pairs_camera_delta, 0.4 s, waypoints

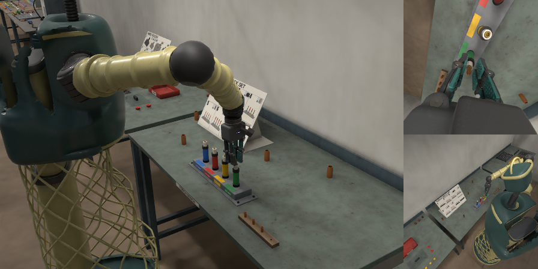R 124 90 1670, 5 90 43, 79 -30 54, 21. Base. Camera 957, -5 -90 -43

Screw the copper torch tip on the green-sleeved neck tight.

position x=-5 y=+3 z=-6 rotation rx=-2.3 ry=-39.6 rz=-18.7 | base forward=+0 left=+0 turn_left=-0.1
